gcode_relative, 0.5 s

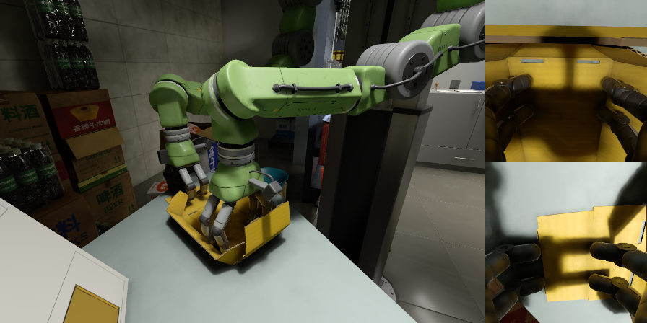R 522 -161 0, 0 10 -99, -5 99 10, 45, tips 19 -31 130, 18 30 131, -18 30 130, -18 -31 130. L 517 51 17, 0 -1 -100, 100 5 0, 74, tips 18 45 146, 18 -45 147, -18 -45 147, -18 44 147. Base. Camera 722 330 304, -57 -73 -38, -78 62 -2

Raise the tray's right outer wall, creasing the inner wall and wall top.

T1 G91 G1 X-0.2 Y5.2 Z-0.2 A0.0 B0.0 C0.0 S33.8
T1 M100 (thumb) 0.0 5.1 -2.0
T1 M100 (index) 0.0 -9.5 -3.2
T1 M100 (middle) 0.0 -9.8 -2.6
T1 M100 (ring) 0.0 9.7 -2.7
T2 G91 G1 X-0.3 Y-0.3 Z0.2 A0.0 B0.0 C0.0 S75.5
T2 M100 (thumb) 0.7 1.2 1.0
T2 M100 (index) 0.0 1.0 -0.6
T2 M100 (middle) 0.0 0.6 -0.9
